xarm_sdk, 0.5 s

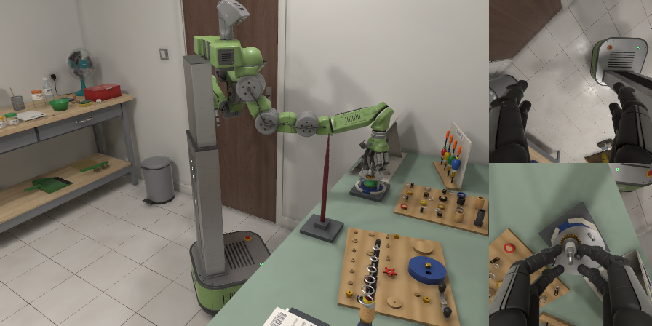R 567 -446 125, 0 0 -100, -12 99 0, 22, tips 18 -19 146, 18 19 146, -18 19 146, -18 -19 146. L 37 472 124, 0 0 -100, 0 -100 0, 126, tips 18 74 147, 18 -74 147, -18 -74 147, -18 74 147. Base. Camera -380 -1670 820, 25 88 -41, 96 -29 -3
right.set_servo_cartesian([567.5, -446.1, 125.4, 180.0, 0.0, -173.0])
right.set_gripper_position(151)
right.move_thumb(18.2, -19.0, 146.3)
right.move_index(18.4, 19.5, 146.3)
right.move_middle(-18.4, 18.7, 146.3)
right.move_ring(-18.4, -18.5, 146.2)
left.set_servo_cartesian([36.6, 471.7, 124.0, 180.0, 0.1, 0.0])
left.set_gripper_position(850)
left.move_thumb(18.4, 74.0, 146.6)
left.move_index(18.4, -74.1, 146.5)
left.move_middle(-18.4, -74.1, 146.5)
left.move_ring(-18.4, 74.1, 146.5)
base.move(0.0, 0.0, 0.0)

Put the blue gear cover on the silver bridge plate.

right.set_servo_cartesian([566.5, -446.8, 172.8, 180.0, 0.0, -173.5])
right.set_gripper_position(175)
right.move_thumb(18.2, -23.0, 146.3)
right.move_index(18.4, 22.4, 146.3)
right.move_middle(-18.4, 23.0, 146.3)
right.move_ring(-18.4, -22.9, 146.2)
left.set_servo_cartesian([36.5, 471.6, 124.1, 179.9, 0.1, 0.0])
base.move(-0.1, 0.0, 0.0)
